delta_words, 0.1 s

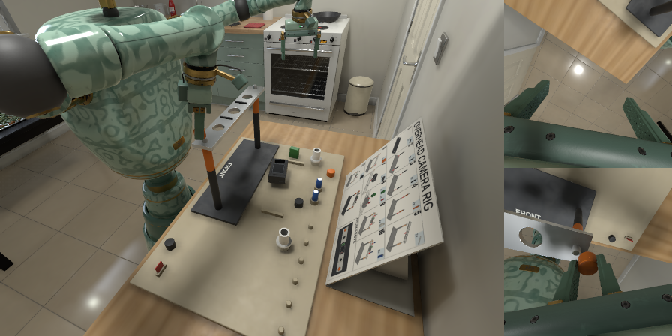R -142 316 521, -19 98 -4, 14 -1 -99, 27. L 165 309 1025, 1 100 7, -100 1 4, 110. Base. Camera 632, -3 64 77, 100 5 0

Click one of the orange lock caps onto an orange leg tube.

R right 4 down 3 away 16 cw 1 close 10 L right 0 B500500500
